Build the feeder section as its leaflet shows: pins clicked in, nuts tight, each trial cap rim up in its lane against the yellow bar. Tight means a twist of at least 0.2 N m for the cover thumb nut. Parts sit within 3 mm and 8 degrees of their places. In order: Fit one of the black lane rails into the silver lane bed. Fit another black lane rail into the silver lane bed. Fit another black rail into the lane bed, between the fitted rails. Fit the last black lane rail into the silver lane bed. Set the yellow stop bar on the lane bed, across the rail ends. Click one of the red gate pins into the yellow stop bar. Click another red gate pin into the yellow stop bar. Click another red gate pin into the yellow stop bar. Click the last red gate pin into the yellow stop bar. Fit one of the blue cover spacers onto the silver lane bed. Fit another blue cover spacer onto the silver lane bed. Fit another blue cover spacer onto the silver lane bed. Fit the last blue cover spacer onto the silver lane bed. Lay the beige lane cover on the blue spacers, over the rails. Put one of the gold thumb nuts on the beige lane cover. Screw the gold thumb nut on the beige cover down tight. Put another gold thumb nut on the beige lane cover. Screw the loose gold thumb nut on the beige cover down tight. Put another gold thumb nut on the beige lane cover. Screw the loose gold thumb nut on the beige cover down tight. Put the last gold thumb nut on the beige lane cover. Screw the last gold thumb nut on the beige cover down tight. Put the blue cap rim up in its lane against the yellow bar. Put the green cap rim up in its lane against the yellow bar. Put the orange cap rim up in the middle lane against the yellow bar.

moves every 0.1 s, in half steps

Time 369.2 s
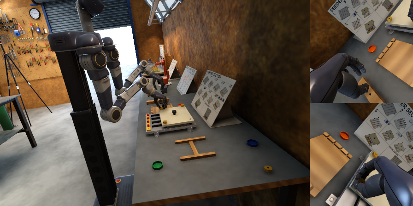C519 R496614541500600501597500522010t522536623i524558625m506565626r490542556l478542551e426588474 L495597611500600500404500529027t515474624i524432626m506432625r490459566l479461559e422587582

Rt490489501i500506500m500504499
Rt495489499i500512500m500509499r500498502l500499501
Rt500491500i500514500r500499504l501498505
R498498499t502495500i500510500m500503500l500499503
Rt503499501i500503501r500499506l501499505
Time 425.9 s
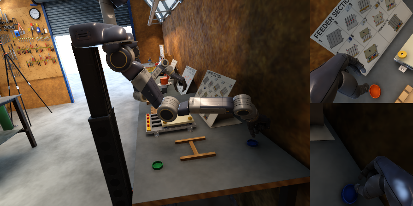C519 R604620433511599508582487555005t515532624i516560625m506544574r490540566l479539560e505576434 L536596576500600500404500529027t515474624i524432626m506432625r490459566l479461559e463588547

R498508499
R498526499
R498538499501502498500
R498534499
R497524501
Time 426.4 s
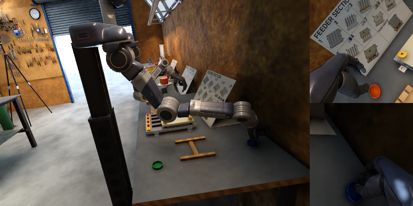C519 R604627433511599508583486554005t515532624i516560625m506544574r490540566l479539560e504576433 L536596576500600500404500529027t515474624i524432626m506432625r490459566l479461559e463588547

R497510501
hold
Rt500502500i500498500
Rt500504500i500496500
hold
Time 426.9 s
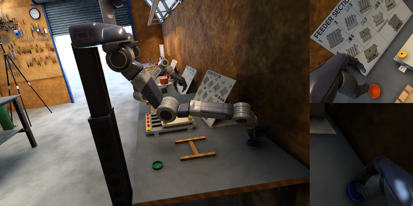C519 R604628433512599508583486554000t515536624i516558625m506544574r490540566l479539560e504576433 L536596576500600500404500529027t515474624i524432626m506432625r490459566l479461559e463588547

Rt500503500i500496500
Rt500503500i501496500
Ri500499500
Rt500503501i500501500
Rt500503501
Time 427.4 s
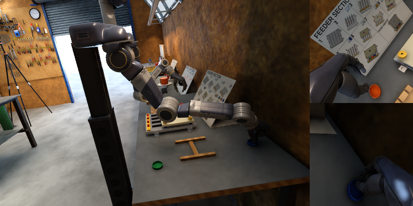C519 R604628433512599508583486554000t515540624i516557626m506544574r490540566l479539560e504576433 L536596576500600500404500529027t515474624i524432626m506432625r490459566l479461559e463588547

Rt500499500i500499500
Rt500502498i501493498m500500499r500500499l500500499
Rt501506497i502489496m500500497r500500497l501500497
hold
Ri501493498m500500497r500500497l501500497
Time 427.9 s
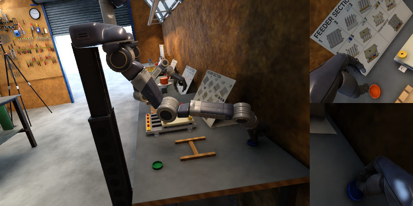C519 R604628433512599508583486554000t515541624i517554625m506544572r490540563l479539557e504576433 L536596576500600500404500529027t515474624i524432626m506432625r490459566l479461559e463588547

Rm500500497r500500497
Rm500500497r500500497l500500498
R498496499m500500497r500500497l500500498
R498478499
R497454498m500500497r500501497l500501498
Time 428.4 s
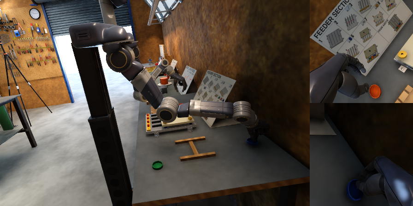C519 R604625433512599508583486554000t515541624i517554625m506544567r491540559l479539554e504576433 L536596576500600500404500529027t515474624i524432626m506432625r490459566l479461559e463588547

R489432496
R482420492499502502500m500500497l500501498
R477422489m500500497r499501498
R476432486499502502500
R476444486499502502500
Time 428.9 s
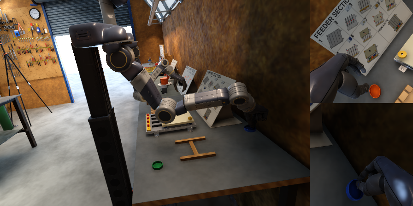C519 R599605430511599507584487553000t515541624i517554625m506544563r490542556l478541552e503577434 L536596576500600500404500529027t515474624i524432626m506432625r490459566l479461559e463588547

R478456487m500501499r500502499l500501499
R481470489499500502500
R484482491
R489492496
hold
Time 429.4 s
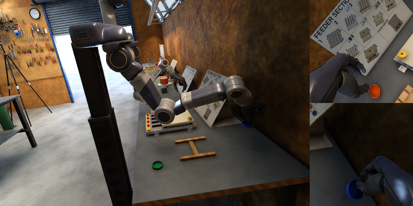C519 R595600428510599506584488553000t515541624i517554625m506545563r490543556l478542551e502578433 L536596576500600500404500529027t515474624i524432626m506432625r490459566l479461559e463588547

R498500499
hold
hold
B494503500
B484508500
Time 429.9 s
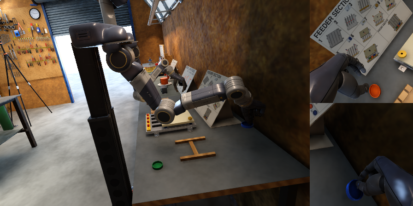C519 R594601428510599506584488553000t515541624i517554625m506545563r490543556l478542551e501578434 L535597576499600500404499529027t515474624i524432626m506432625r490459566l479461559e462588547

B472513500
B461518500
B452522500
B447525499
B444526499
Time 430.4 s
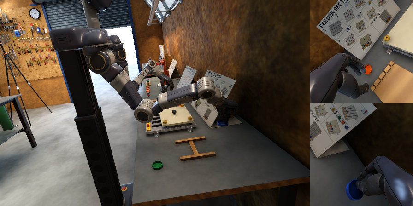C519 R568600438511599506584488553000t515541624i517554625m506545563r490543556l478542551e478578443 L509596586500600500404500529027t515474624i524432626m506432625r490459566l479461559e440588556

B445526500
B449524500
B456521500
B464517500
B475512500
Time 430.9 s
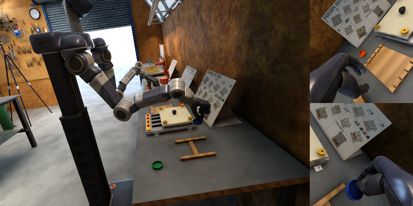C519 R543599449511599506584488553000t515541624i517554625m506545563r490543556l478542551e452578453 L484596597500600500404500529027t515474624i524432626m506432625r490459566l479461559e413587567

B487506500
hold
hold
hold
hold
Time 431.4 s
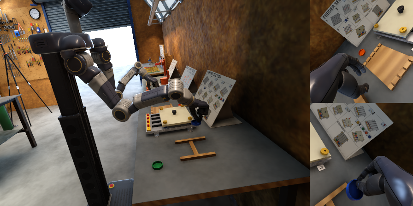C519 R542601449510599506584488553000t515541624i517554625m506545563r490543556l478542551e449578455 L484597597499600500404499530027t515474624i524432626m506432625r490459566l479461559e410588569

hold
hold
hold
hold
hold
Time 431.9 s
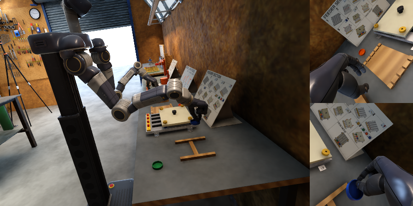C519 R542600449510599506584488553000t515541624i517554625m506545563r490543556l478542551e448578455 L483596597500600500404500529027t515474624i524432626m506432625r490459566l479461559e410588569

R497498501
R484490511
R467484525
R450488542500502500500
R435496555
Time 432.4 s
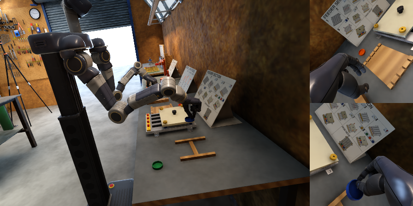C519 R534598456511599506585488552000t515541624i517554625m506545563r490543556l478542551e443581457 L483596597500600500404500529027t515474624i524432626m506432625r490459566l479461559e410588568

R427502561501502498500
R425504565
R423508568502502501500
R423512568502502501500
R424514566500502500500
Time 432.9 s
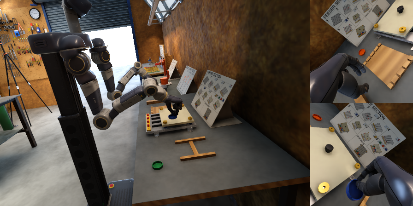C519 R514600475511599506585487550000t515541624i517554625m506545563r490543556l478542551e421588458 L483596597500600500404500529027t515474624i524432626m506432625r490459566l479461559e410588569

R425514565500502500500t501506498i501492497
R425518565503502499500
R426522563503502499500
R431522557
R441522549500502500500
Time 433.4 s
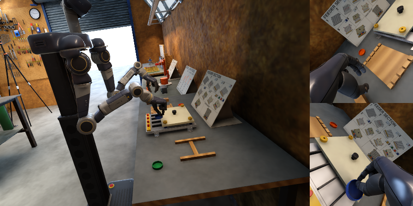C519 R495606492512599506586486548000t516541624i516554625m506545563r490543556l478542551e401588450 L483596597500600500404500529027t515474624i524432626m506432625r490459566l479461559e410588569

R452524539
R463524531
R476522521502500501500
R485520510
R492512502
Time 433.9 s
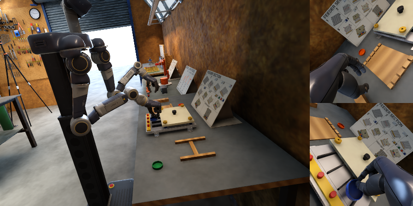C519 R488612499512599507587486548000t516541624i516554625m506545563r490543556l478542551e395587445 L483596597500600500404500529027t515474624i524432626m506432625r490459566l479461559e410587569

R496504500
hold
hold
R498502499
R499506497
R498510496497502501500
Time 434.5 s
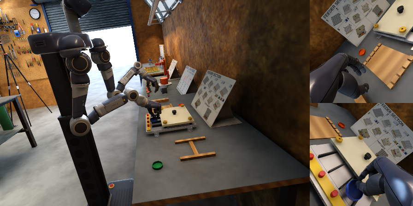C519 R488613499512599506587487548000t516541624i516554625m506545563r490543556l478542551e394586445 L483596597500600500404500529027t515474624i524432626m506432625r490459566l479461559e410588569

R498510496496502502500
R498510499
R498510499
R497510498
R498510496
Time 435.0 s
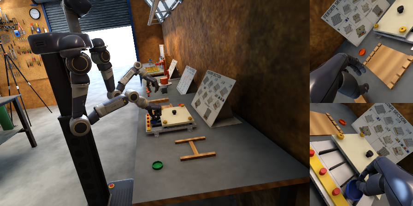C519 R487616498511599505587488547000t516541624i516554625m506545563r490543556l478542551e394586445 L483596597500600500404500529027t515474624i524432626m506432625r490459566l479461559e410588569

R499510497
R498510499
R498510499
R498510499
R498510499
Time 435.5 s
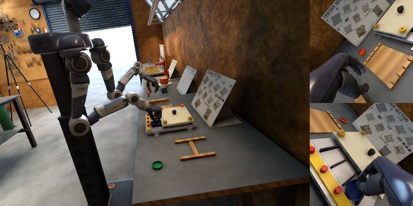C519 R487619498511599505587488547000t516541624i516554625m506545563r490543556l478542551e393586445 L483596597500600500404500529027t515474624i524432626m506432625r490459566l479461559e410588569

R498510499
R498508499
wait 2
Rt501505499i501494498
Rt500502499i500497499
Rt500499500i500501500
Rt500498500i500502500
Rt500501500i500500499
R498498499t500499500i500501500
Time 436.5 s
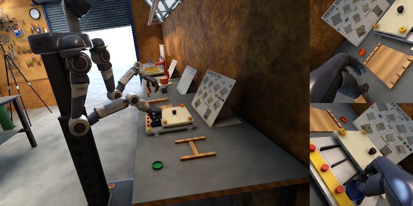C519 R488620498511599505587488547000t515539624i516555625m506545563r490543556l478542551e393586444 L483596597500600500404500529027t515474624i524432626m506432625r490459566l479461559e410588569

R498494499t500498500i499502500
R498490499t500496500i499504500
R498486499m500500502r500499501l500499501
R498478499t500497500r500499502
R498472499t500497500i500503500m500499507r500498506l500499504
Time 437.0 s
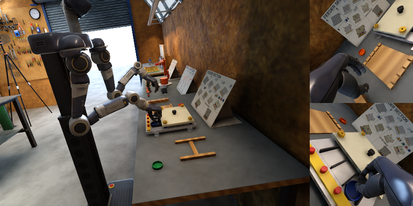C519 R487617498511599505587488547002t515535624i516559625m506545564r490542557l478541551e394586445 L483596597500600500404500529027t515474624i524432626m506432625r490459566l479461559e410588569

R499468486m500497506r500499504
R500462468500498500500m500499506r500497504l501499506
R501466440m500500505r500499505l501499504
R501474415500498500500l501499504
R502484402500498500500r500501503
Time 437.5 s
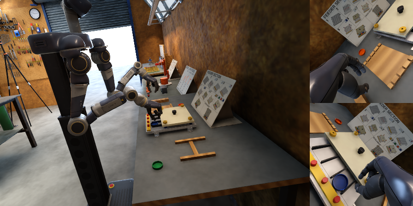C519 R488609486511599505587488548004t515533624i516562625m506543573r490540565l479539558e391586446 L483596597500600500404500529027t515474624i524432626m506432625r490459566l479461559e410588569

R503494397500496500500
R504500395m500500501
R504504395500498500500
R504506398501496498500
R504508398
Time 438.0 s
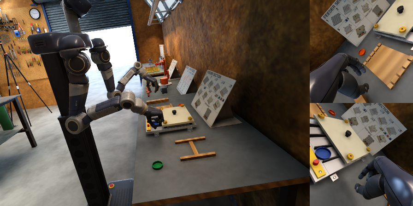C519 R489609458511599507585487551004t515533624i516561625m506543574r490540566l479539560e390586451 L483596597500600500404500529027t515474624i524432626m506432625r490459566l479461559e410588569

R503510397500498500500
R503512397500498500500
R504514398498496499500
R503518400
R501518408499498502500
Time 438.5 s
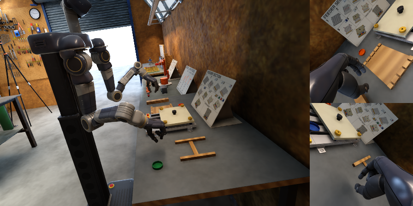C519 R490612431512599507584486553004t515533624i516561625m506543574r490540566l479539560e408588457 L483596597500600500404500529027t515474624i524432626m506432625r490459566l479461559e410588569

R502518418500498500500
R501518431500498500500
R500518444e563490491
R500516461
R500516477497498501500
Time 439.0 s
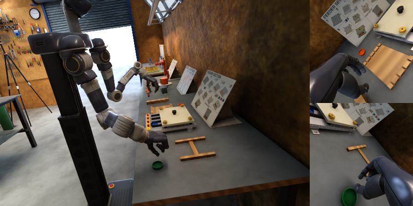C519 R490618413512599508583485554004t515533624i516561625m506543574r490540566l479539560e427587455 L483596597500600500404500529027t515474624i524432626m506432625r490459566l479461559e410588569

R498510487
hold
hold
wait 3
R499500502
hold
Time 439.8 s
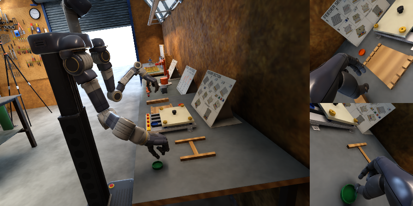C519 R490619412512599507583486555004t515533624i516561625m506543574r490540566l479539560e428586455 L483596597500600500404500529027t515474624i524432626m506432625r490459566l479461559e410588569

hold
R497512501
R497526501503500499500
R497532501
R498530499
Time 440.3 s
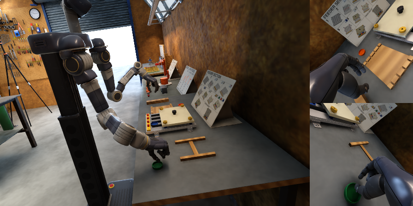C519 R490625412512599508582485555004t515533624i516561625m506543574r490540566l479539560e427587455 L483596597500600500404500529027t515474624i524432626m506432625r490459566l479461559e410588569

R498524499
R497516501
R499508502
Rt500499501
hold
R498502499t500502501i500498501
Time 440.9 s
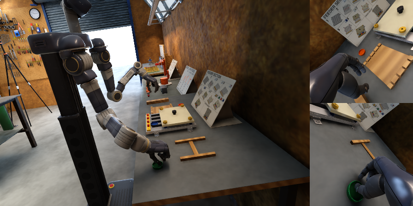C519 R490627412512599508583485555004t515534624i516561625m506543574r490540566l479539560e426587455 L483596597500600500404500529027t515474624i524432626m506432625r490459566l479461559e410588569

Rt500504500
Rt499505500i500496500
Rt499505500i500494500
Ri501494500
Rt500504500i501494500
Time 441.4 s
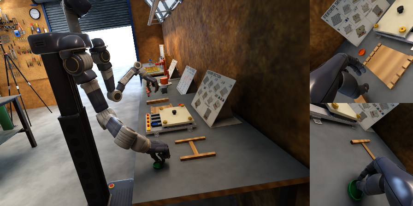C519 R490628412512599508583485555000t515540624i516556626m506543574r490540566l479539560e426587455 L483596597500600500404500529027t515474624i524432626m506432625r490459566l479461559e410588569

Rt501502499i501496498
Rt501506497i501492496m500500498r500500498l500500498
Rt501508497i501491496m500500497r500500497l501500497
Rm500500497
Rt501507498m500500497r500500497l501501497
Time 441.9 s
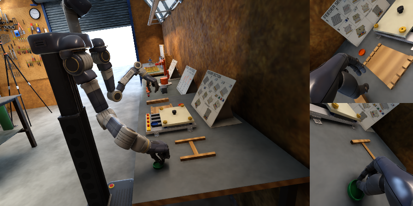C519 R490628412512599508583486555000t515542624i516555625m506543572r490540563l479539557e426587455 L483596597500600500404500529027t515474624i524432626m506432625r490459566l479461559e410588569

Rm500500497r500500497
Rm500500497r500500497l500500498
R497496501m500500497r500500497l500500498
R497480510
R498462522m500500497r500501497l500501498
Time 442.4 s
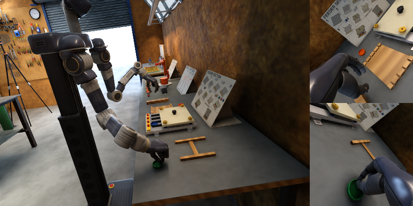C519 R490626413512599508583486555000t515542624i516555625m506544567r491540559l479540553e425587455 L483596597500600500404500529027t515474624i524432626m506432625r490459566l479461559e410588569

R496456551500502500500
R494458580500504500500m500500497l500501498
R493464598500504500500m500501498r499501499
R492468604500504500500
R493472607501504498500
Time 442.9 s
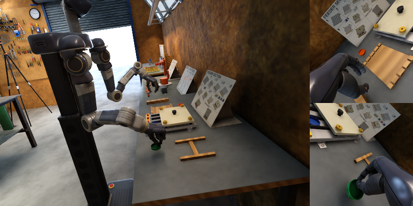C519 R489616434511599507584487552000t515542624i516554625m506544564r490542556l479541551e403588456 L483596597500600500404500529027t515474624i524432626m506432625r490459566l479461559e410588569

R492476609503504499500m500501499r500502499l500501500
R492480609503504499500
R492480609
R492482609501504498500
R492484609503504499500
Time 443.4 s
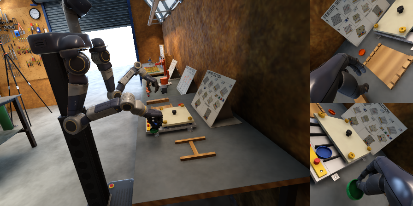C519 R488610464512599507586486549000t515542624i516554625m507546563r490543556l478542551e387585448 L483596597500600500404500529027t515474624i524432626m506432625r490459566l479461559e410588569

R492484609503504499500
R493486607500504500500
R492490609500504500500
R493492610503504499500
R492494609503504499500
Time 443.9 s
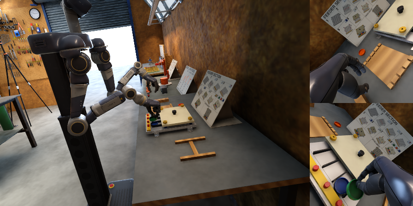C519 R487607495512599507588486546000t515542624i516554625m507546563r490543556l478542551e393586445 L483596597500600500404500529027t515474624i524432626m506432625r490459566l479461559e410588569

R493494607500504500500
R492500600500504500500
R493504591
R492508577502502501500
R493512559503504499500
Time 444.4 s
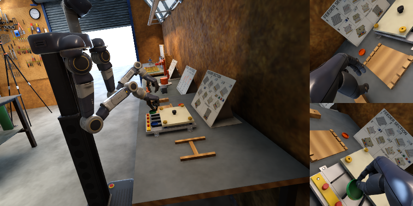C519 R486608521512599507589486543000t515542624i516554625m507546563r490543556l478542551e408588451 L483596597500600500404500529027t515474624i524432626m506432625r490459566l479461559e410588569

R495518539
R497518521
R498510508
hold
hold
hold
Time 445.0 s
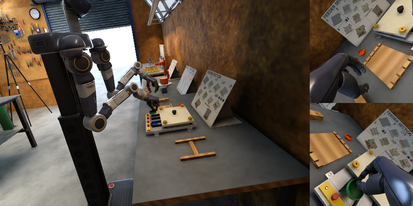C519 R486611527513599507590485542000t515542624i516554625m507546563r490543556l478542551e410588452 L483596597500600500404500529027t515474624i524432626m506432625r490459566l479461559e410588569

hold
R498500496
R499498495
hold
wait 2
R497502498499500502500
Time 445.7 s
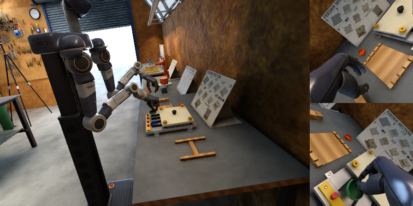C519 R486611527512599507590486542000t515542624i516554625m507546563r490543556l478542551e410588452 L483596597500600500404500529027t515474624i524432626m506432625r490459566l479461559e410588569

R498504496496500502500
R498504496495500504500
R496502495495500504500
R498504496496500502500
R498508496
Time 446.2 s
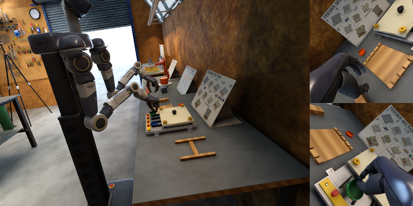C519 R485613526509600503590490543000t515542624i516554625m507546563r490543556l478542551e411588453 L483596597500600500404500529027t515474624i524432626m506432625r490459566l479461559e410588569

R498510499
R498510499
R497510498
R498510496
R499510497
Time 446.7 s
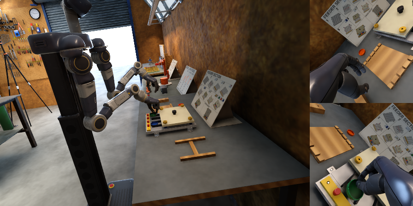C519 R485616526509600503590490543000t515542624i516554625m507546563r490543556l478542551e410588453 L483596597500600500404500529027t515474624i524432626m506432625r490459566l479461559e410588569

R499510497
R498510499
R498510499
R497510498
R497510498
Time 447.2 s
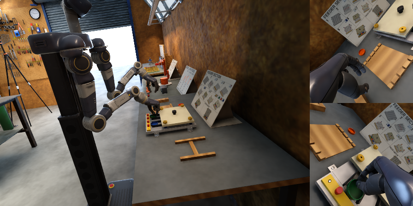C519 R485619526509600503590490543000t515542624i516554625m507546563r490543556l478542551e410588452 L483596597500600500404500529027t515474624i524432626m506432625r490459566l479461559e410588569

R498510499
R498508499
R499504497
hold
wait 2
R498500499 Lt500501500i499498500m500501500
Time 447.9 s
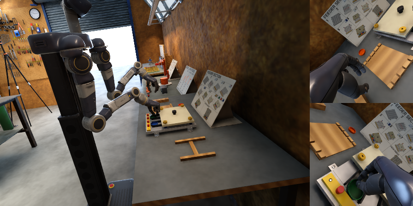C519 R485620526509600503590490542000t515542624i516554625m507546563r490543556l478542551e409588452 L483596597500600500404500529027t515474624i524432626m506432625r490459566l479461559e410588569

Lt500510502i498488502m499510494
Lt500524502i497474501m499519477
Lt501532499i496468498m500522458
Lt500527496i495476496m499512464
Lt500516497m501504477
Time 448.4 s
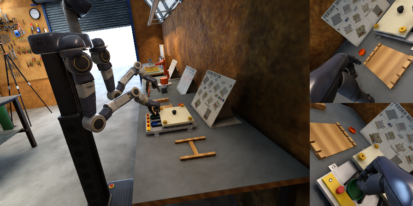C519 R485621526509600503590490542000t515542624i516554625m507546563r490543556l478542551e409588452 L483596597500600500404500529067t515508624i518396625m505457582r490459566l479461559e410588569

Li496496498m501501492
Lm501500495
hold
Li499500500
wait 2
Rt501504499i501496499
Rt500499500i500499500
Rt500498500i500501500
Rt500497500i500502500
